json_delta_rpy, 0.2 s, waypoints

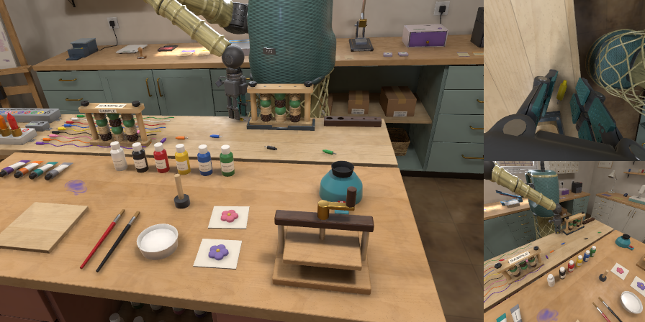R 517 -15 870, 0 -1 -100, -98 18 0, 34. Base. Camera 1735 662 1467, -75 -42 -51, -44 89 -7

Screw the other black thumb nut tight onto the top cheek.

{"arm": {"position": {"x": 0.7, "y": -1.2, "z": -11.2}, "rotation": {"roll": 0.1, "pitch": 0.0, "yaw": 0.1}}}
